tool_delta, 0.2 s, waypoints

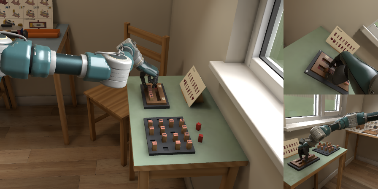R 56 642 1105, 1 100 1, 100 -1 8, 11, tips 15 29 124, 15 65 126, 7 43 68, -10 41 61, -22 40 55. Base. Camera 687, 2 53 85, 100 -3 0

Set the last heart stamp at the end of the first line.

R500501489501500499501t500500500i500499500m499501504r500500502l501500502 B500500501
